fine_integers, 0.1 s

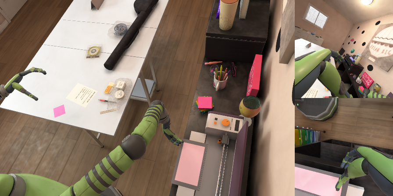R 593 -583 42, -42 -83 -35, 6 36 -93, 49, tips 15 9 146, 23 72 144, 7 74 143. L 547 79 498, 21 -89 -39, -96 -12 -24, 118, tips 15 27 141, 23 -110 144, 6 -110 144. Camera 136 -763 1326, 46 30 -84, 30 -94 -17
59313,-58315,4208,-4193,-23081,15533,4923,1528,866,14616,2350,7193,14359,657,7385,14325,54697,7913,49762,15545,-16075,12670,11810,1511,2746,14094,2315,-11017,14383,613,-11026,14371

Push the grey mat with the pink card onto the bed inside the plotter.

58627,-55072,6407,-1914,-23211,15251,4954,1530,813,14561,2344,7271,14372,598,7499,14326,54678,7915,49787,15542,-16068,12688,11810,1511,2746,14094,2315,-11017,14383,613,-11026,14370
